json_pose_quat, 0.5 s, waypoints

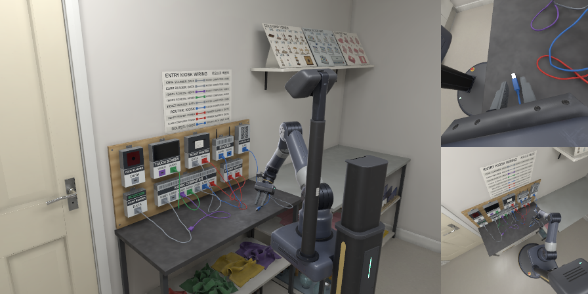R 472 9 34, -30 59 -75, 90 44 0, 28. Base. Camera -865 976 820, 85 -46 -27, -48 -88 0
{"arm": {"position": [0.472, 0.009, 0.034], "rotation": [0.302, -0.493, -0.794, -0.187], "gripper": 0.028}, "base": [0.000, 0.000, 0.000]}

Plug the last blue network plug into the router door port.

{"arm": {"position": [0.470, 0.014, 0.015], "rotation": [0.320, -0.483, -0.791, -0.197]}}
